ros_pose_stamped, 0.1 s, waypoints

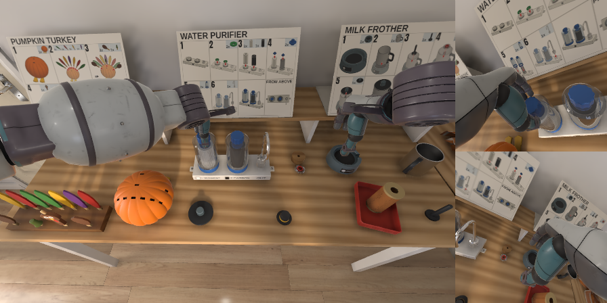R 544 -299 311, 0 0 -100, 87 -50 0, 75, tips 21 11 153, 30 106 155, 5 106 154. L 767 61 219, 0 -2 -100, -100 4 0, 56, tips 22 -20 153, 30 -96 155, 6 -96 155. Camera 272 104 741, 60 -15 -79, -30 -95 -4
right_pose: {position: {x: 0.5435, y: -0.2994, z: 0.3114}, orientation: {x: 0.865, y: 0.502, z: 0.001, w: 0.000}}
right_gripper: {position: 0.0747}
right_thumb: {thumb_x: 0.0211, thumb_y: 0.0106, thumb_z: 0.1531}
right_index: {index_x: 0.0298, index_y: 0.1056, index_z: 0.1545}
right_middle: {middle_x: 0.0054, middle_y: 0.1057, middle_z: 0.1542}
left_pose: {position: {x: 0.7670, y: 0.0611, z: 0.2190}, orientation: {x: 0.693, y: -0.721, z: 0.006, w: 0.006}}
left_gripper: {position: 0.0563}
left_thumb: {thumb_x: 0.0215, thumb_y: -0.0197, thumb_z: 0.1531}
left_index: {index_x: 0.0300, index_y: -0.0965, index_z: 0.1546}
left_middle: {middle_x: 0.0060, middle_y: -0.0964, middle_z: 0.1546}

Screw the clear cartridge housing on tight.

right_pose: {position: {x: 0.5432, y: -0.3007, z: 0.3110}, orientation: {x: 0.863, y: 0.506, z: 0.000, w: -0.001}}
right_gripper: {position: 0.0743}
right_thumb: {thumb_x: 0.0211, thumb_y: 0.0103, thumb_z: 0.1530}
right_index: {index_x: 0.0297, index_y: 0.1060, index_z: 0.1545}
right_middle: {middle_x: 0.0054, middle_y: 0.1058, middle_z: 0.1542}
left_pose: {position: {x: 0.7666, y: 0.0598, z: 0.2187}, orientation: {x: 0.829, y: -0.559, z: 0.002, w: 0.002}}
left_gripper: {position: 0.0570}
left_thumb: {thumb_x: 0.0214, thumb_y: -0.0200, thumb_z: 0.1531}
left_index: {index_x: 0.0299, index_y: -0.0978, index_z: 0.1543}
left_middle: {middle_x: 0.0050, middle_y: -0.0959, middle_z: 0.1540}
